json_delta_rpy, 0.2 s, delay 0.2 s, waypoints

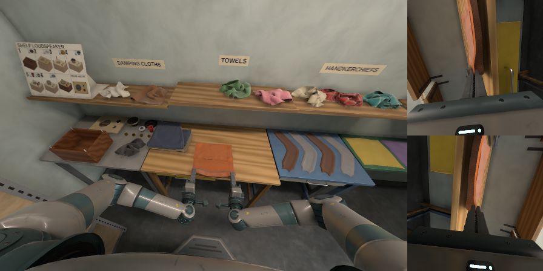R 526 -129 833, 96 0 -28, 28 0 96, 3. L 526 105 833, 96 1 -28, -28 0 -96, 3. Base. Camera 133 8 1607, 67 7 -74, 10 -100 0

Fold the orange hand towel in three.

{"right": {"position": {"x": 25.4, "y": 2.3, "z": 34.0}, "rotation": {"roll": 0.0, "pitch": 11.6, "yaw": 0.1}}, "left": {"position": {"x": 25.1, "y": 2.3, "z": 34.1}, "rotation": {"roll": -0.3, "pitch": 11.5, "yaw": -0.1}, "grip": 0.00}, "base": {"forward": -0.3, "left": -0.1, "turn_left": 0.0}}
